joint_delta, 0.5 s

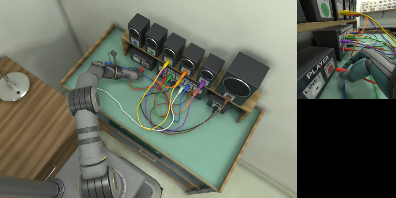R joints -46 62 -6 77 115 -66 15, 563 198 36, 77 -7 -64, -5 -100 5, 3, tips 13 28 104, 13 48 106, 6 37 55. Torso joints 590. Base. Camera 111 -148 1062, 32 21 -92, 56 -83 0

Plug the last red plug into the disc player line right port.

R510520502463502497482498t501506498i501494498m500500500 B500500500
